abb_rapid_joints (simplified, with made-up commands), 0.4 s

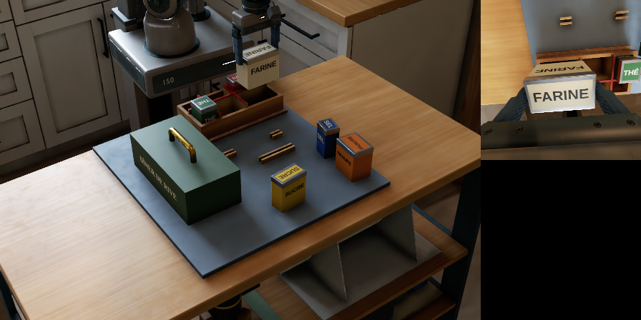R joints -44 7 -32 126 5 48 4, 415 81 196, 1 0 -100, 7 -100 0, 97. Torso joints 547. Base. Camera 1726 -684 1015, -70 38 -60, 49 87 -3
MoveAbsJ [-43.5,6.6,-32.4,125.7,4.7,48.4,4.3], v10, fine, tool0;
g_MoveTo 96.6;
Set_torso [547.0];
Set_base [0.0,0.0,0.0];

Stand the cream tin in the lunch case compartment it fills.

MoveAbsJ [-44.2,5.3,-32.0,127.4,3.7,48.0,5.9], v30, fine, tool0;
g_MoveTo 84.9;
Set_base [0.1,0.0,0.0];
